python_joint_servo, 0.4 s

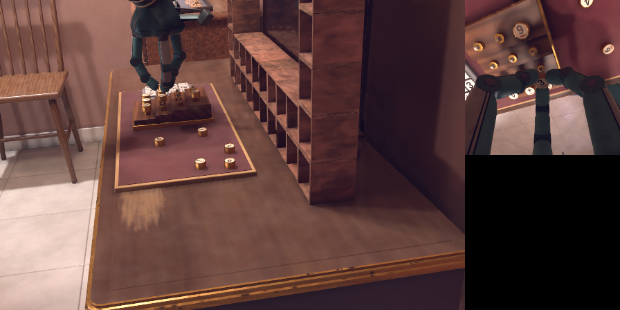R joints 49 -3 98 25 -64 139, 333 -224 852, 0 0 -100, -98 21 0, 12, tips 0 -15 152, 12 7 152, -13 8 152. Torso joints 804. Base. Camera -482 -825 1143, 80 45 -41, 47 -88 -5
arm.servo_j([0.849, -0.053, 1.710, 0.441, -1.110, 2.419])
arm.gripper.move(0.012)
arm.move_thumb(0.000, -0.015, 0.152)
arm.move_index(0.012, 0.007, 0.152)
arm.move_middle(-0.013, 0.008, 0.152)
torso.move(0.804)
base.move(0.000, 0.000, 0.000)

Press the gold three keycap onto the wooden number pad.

arm.servo_j([0.774, -0.092, 1.731, 0.240, -0.978, 2.764])
arm.gripper.move(0.000)
arm.move_thumb(0.000, -0.003, 0.146)
arm.move_index(-0.002, -0.001, 0.144)
arm.move_middle(0.002, -0.003, 0.143)
